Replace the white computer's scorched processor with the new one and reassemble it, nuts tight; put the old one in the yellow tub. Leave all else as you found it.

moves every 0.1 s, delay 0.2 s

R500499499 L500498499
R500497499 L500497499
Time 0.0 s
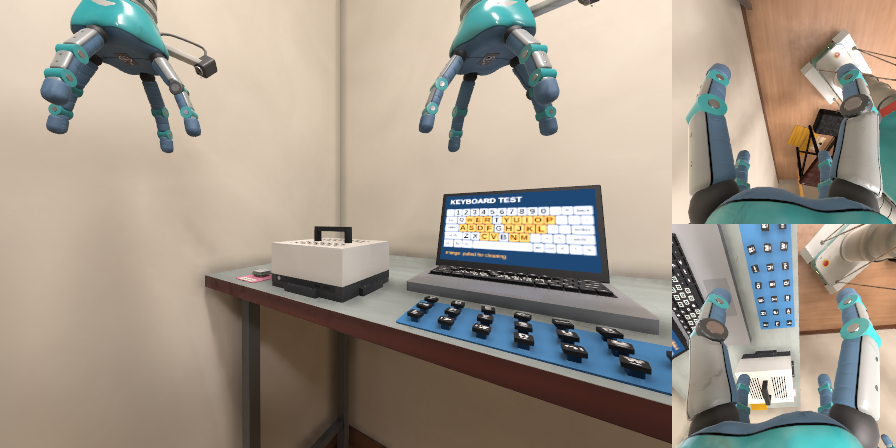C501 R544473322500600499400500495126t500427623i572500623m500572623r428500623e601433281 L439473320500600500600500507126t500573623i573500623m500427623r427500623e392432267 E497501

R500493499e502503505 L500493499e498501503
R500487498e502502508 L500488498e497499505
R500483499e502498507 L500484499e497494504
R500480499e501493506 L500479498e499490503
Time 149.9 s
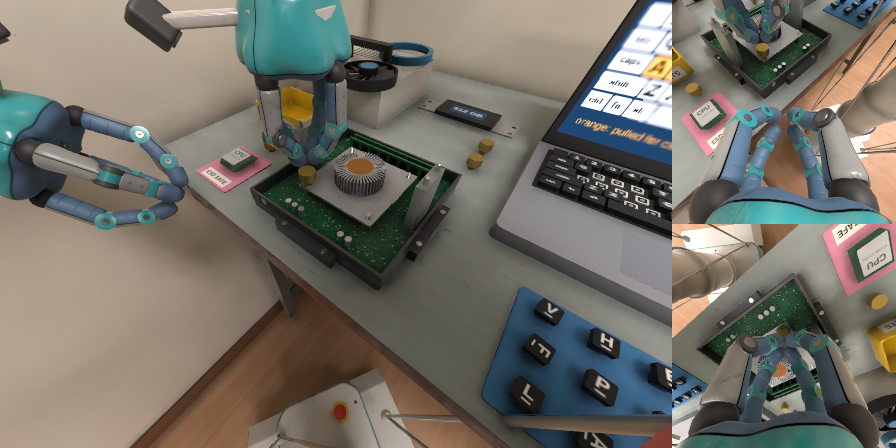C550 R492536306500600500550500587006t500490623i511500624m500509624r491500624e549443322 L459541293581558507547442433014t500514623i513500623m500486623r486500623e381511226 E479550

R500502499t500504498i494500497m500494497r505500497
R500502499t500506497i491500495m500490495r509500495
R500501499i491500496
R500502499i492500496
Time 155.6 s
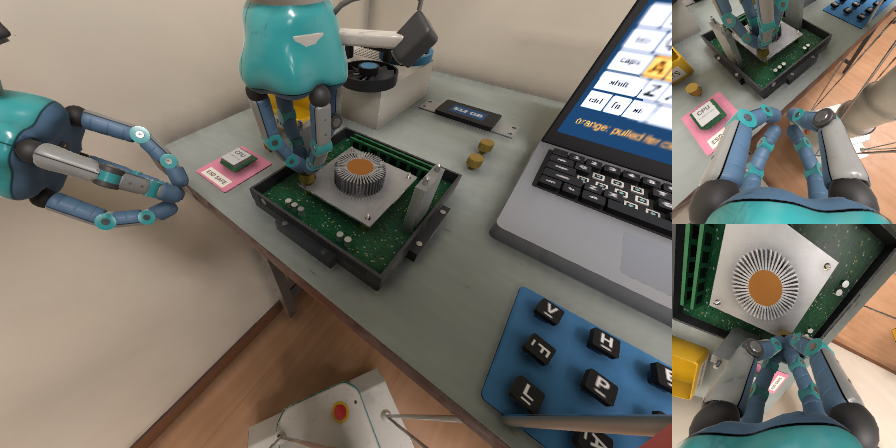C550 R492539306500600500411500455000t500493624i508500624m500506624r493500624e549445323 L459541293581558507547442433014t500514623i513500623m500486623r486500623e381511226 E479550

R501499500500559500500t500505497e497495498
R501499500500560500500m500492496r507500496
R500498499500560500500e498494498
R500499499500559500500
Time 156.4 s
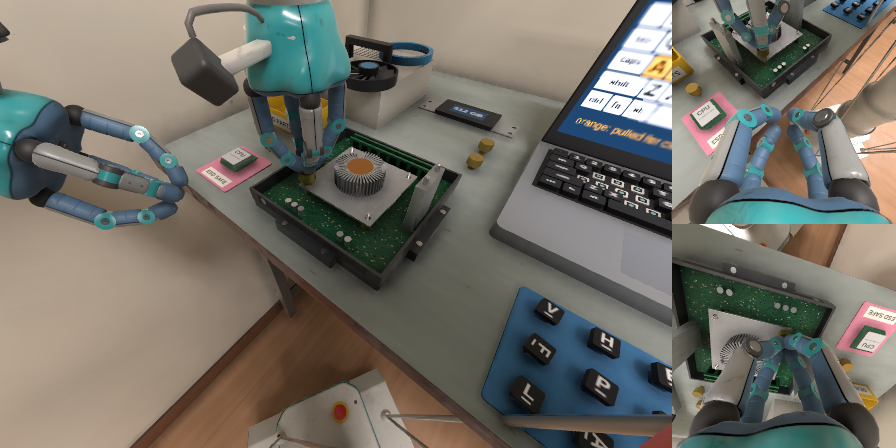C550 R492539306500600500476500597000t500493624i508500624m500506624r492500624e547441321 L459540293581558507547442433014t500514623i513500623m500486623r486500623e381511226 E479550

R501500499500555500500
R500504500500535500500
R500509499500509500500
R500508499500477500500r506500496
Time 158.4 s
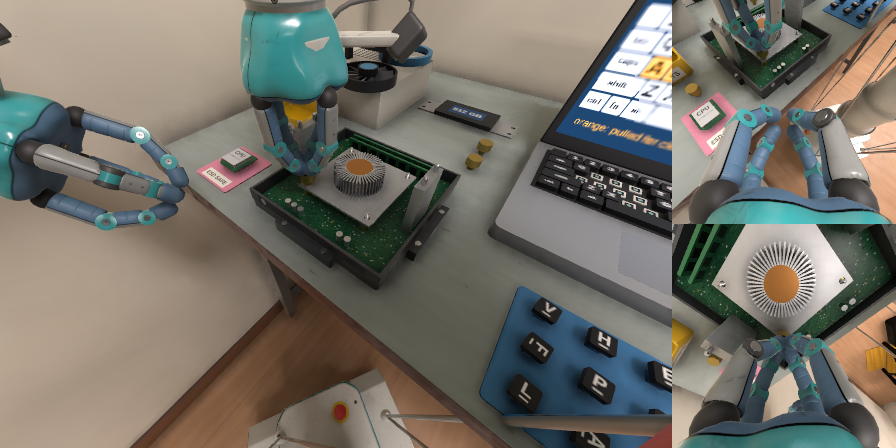C550 R491540306500600500442500418000t500493624i508500624m500506624r493500624e548444323 L459541293581558507547442433014t500514623i513500623m500486623r486500623e381512226 E479550

R501509501500440500500e500509502
R501509501500440500500e501508502
R500509501500439500500e500510502
R500509501500439500500e500510502
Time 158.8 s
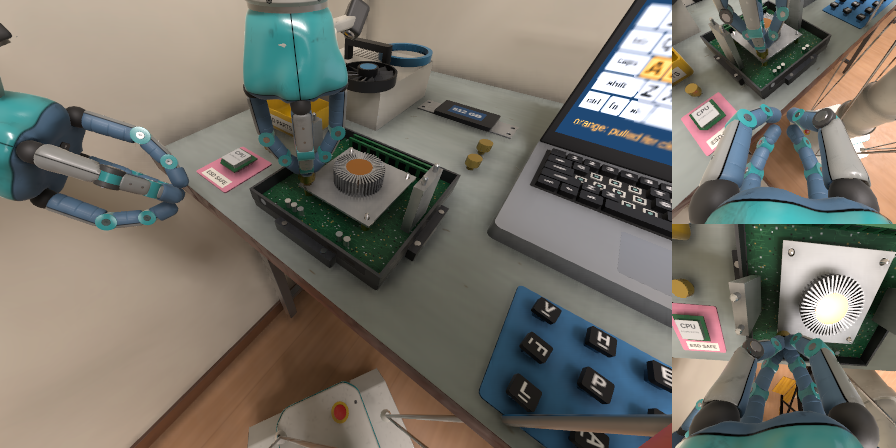C550 R492540306500600500527500404000t500493624i508500624m500506624r493500624e549446323 L459541293581558507547442433014t500514623i513500623m500486623r486500623e381512226 E479550

R500509501500439500500e498508501
R500509500500439500500e498508501
R500509500500443500500e498507501
R500509500500464500500e498507501
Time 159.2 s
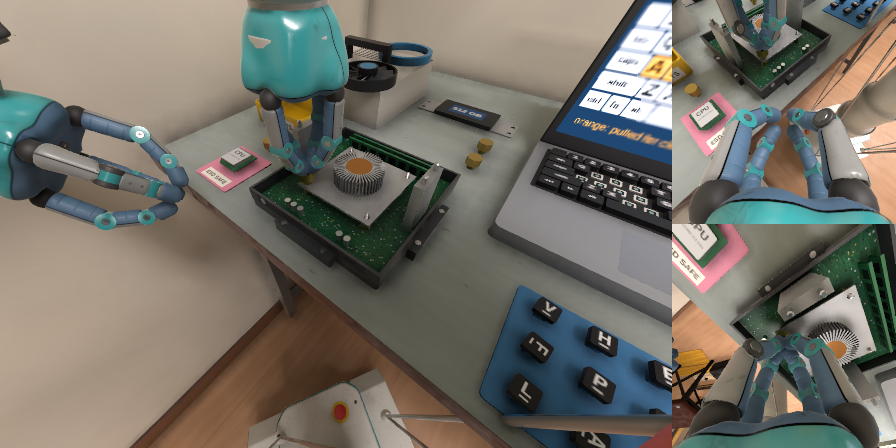C550 R492539306500600500596500472000t500494624i508500624m500506624r493500624e549446324 L459540293581558507547442433014t500514623i513500623m500486623r486500623e380512227 E479550

Re498507501
hold
R500509500499498500500
hold
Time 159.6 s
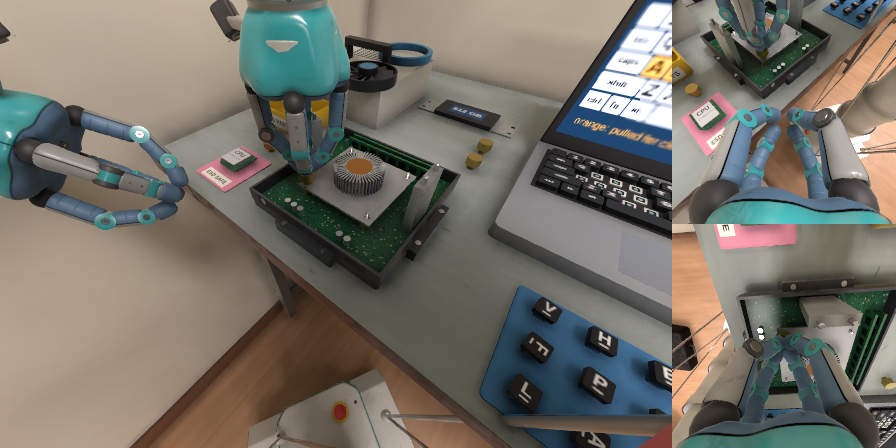C550 R492539306500600501600500503000t500494624i507500624m500506624r493500624e549446324 L459540293581558507547442433014t500514623i513500623m500486623r486500623e380512226 E479550

hold
R499503499
R499498499500504500500
R499497499500524501500
R500497499500546501500i492500496m500491496
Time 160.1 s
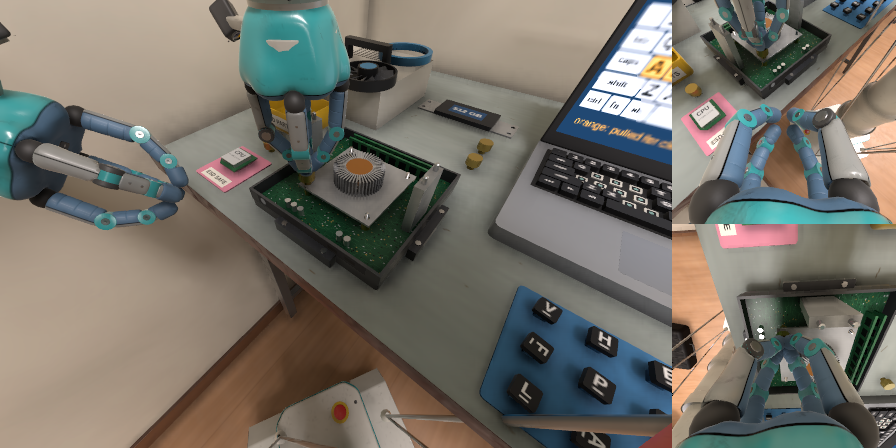C550 R492539306500600500600500504000t500493624i507500624m500506624r493500624e549446324 L459540293581558507547442433014t500514623i513500623m500486623r486500623e381512226 E479550

R501498499500557500500e498497499
R501499500500559500500
R500499500500559500500e496496498
R500499499500560500500
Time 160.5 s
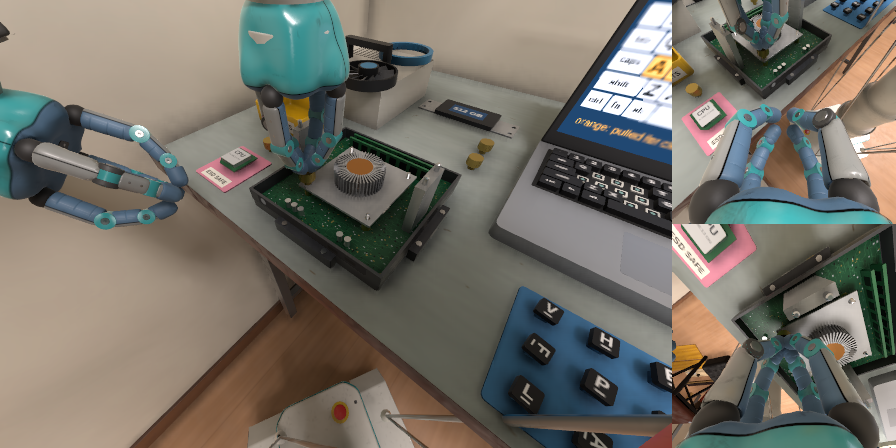C550 R492539306500600500585500448000t500493624i508500624m500506624r493500624e549446323 L459540293581558507547442433014t500514623i513500623m500486623r486500623e381511226 E479550

R500499499500560500500
R501499499500559500500e499496499
R501499500500559500500
R500499499500559500500e496495498
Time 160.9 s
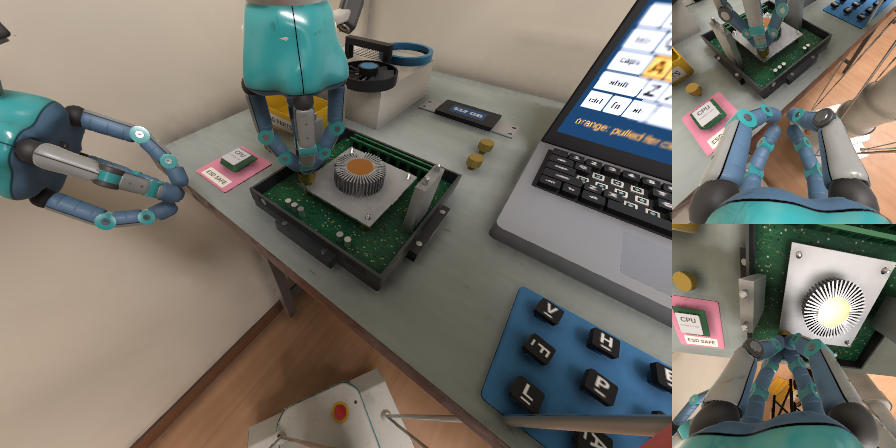C550 R492539306500600500513500401000t500493624i508500624m500506625r493500624e549444323 L459541293581558507547442433014t500514623i513500623m500486623r486500623e381511226 E479550

R500499499500560500500r508500496
R500498499500560500500t500505497i493500496m500492495e497495498
R501499499500560500500
R500499500500559500500e495495497
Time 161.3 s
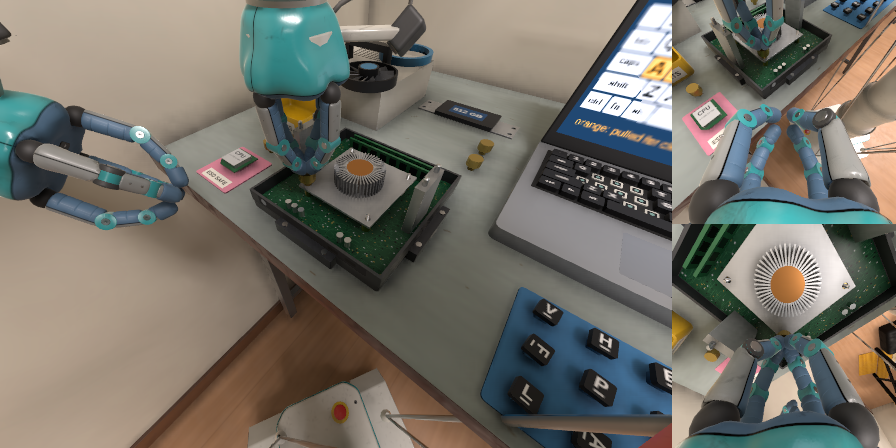C550 R492539306500600500431500428000t500493624i508500624m500506625r493500624e547443322 L459541293581558507547442433014t500514623i513500623m500486623r486500623e381512226 E479550

R500499500500559500500m500492496
R500499499500559500500e496494497
R501499499500559500500r507500496
R500498499500560501500m500492496e497493497
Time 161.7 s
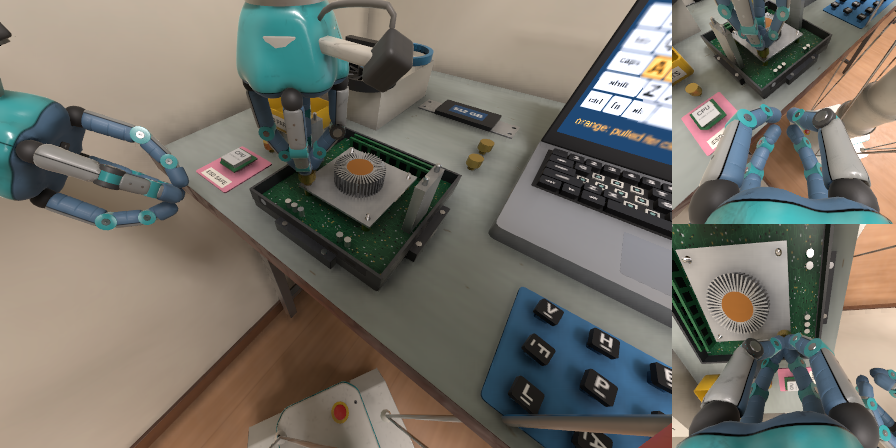C550 R492539306501600500400501509000t500493624i508500624m500506624r493500624e546440321 L459541293581558507547442433014t500514623i513500623m500486623r486500623e381512226 E479550

R501499499500560500500
R501499499500559500500e495493496
R500499500500559500500t500504497m500493496
R500499499500559500500e492491494
